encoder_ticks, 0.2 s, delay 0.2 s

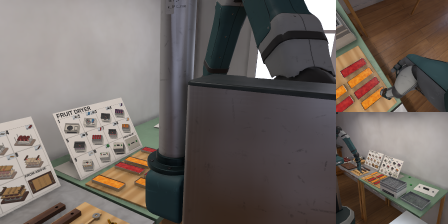R joints -41 31 123 17 118, 396 322 211, -4 67 -74, 27 -71 -66, 38, tips 15 11 124, 15 84 125, 6 44 75. Torso joints 832. Base. Camera -400 0 548, 85 46 -26, 49 -87 2
1582,2397,3445,2237,3385,38,15,11,124,15,84,125,6,44,75,832,0,0,2048

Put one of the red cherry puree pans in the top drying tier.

1588,2554,3359,2002,3112,29,15,18,124,15,75,125,6,44,72,832,0,0,2048
